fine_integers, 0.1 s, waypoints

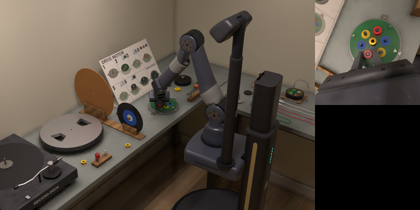R 469 -100 39, 30 -49 -82, -85 -53 0, 29. Base. Camera -624 1637 1261, 46 -72 -51, -84 -54 0
46902,-9970,3945,23987,-13363,7468,2867,0,0,0

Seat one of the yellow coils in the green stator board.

46908,-9855,5301,24040,-13401,7431,2867,-57,29,-1
